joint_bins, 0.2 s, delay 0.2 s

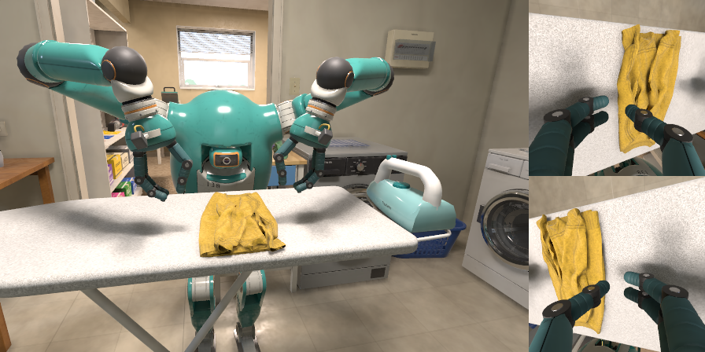R joints 140 72 -101 98 -56 73 -38, 526 -149 973, 1 27 -96, -6 -96 -27, 18, tips 0 -18 145, 12 17 147, -12 16 147. L joints 139 68 -98 95 -53 71 -44, 527 104 977, -2 -33 -94, -7 -94 34, 21, tips 0 19 145, 12 -18 146, -12 -18 147. Torso joints 369. Camera 1115 -94 1165, -94 22 -28, 22 98 2

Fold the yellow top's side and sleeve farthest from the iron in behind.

128 125 129 133 126 125 131 34 128 128 128 128 128 128 128 128 128 130 122 126 127 125 131 133 191 128 141 128 128 115 128 128 116 128 128
